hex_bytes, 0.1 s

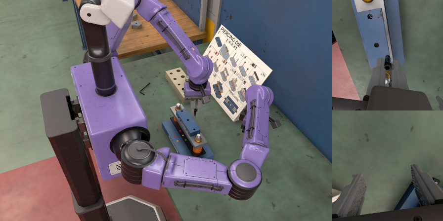R 316 924 767, 0 100 0, -53 0 -85, 72. L 111 852 845, 0 100 1, 100 0 6, 12. Base. Camera 1077, 0 71 70, 100 1 0

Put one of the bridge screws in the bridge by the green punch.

8008008008008008003C17CC7EB84C7FE80C7A0FFF800800800
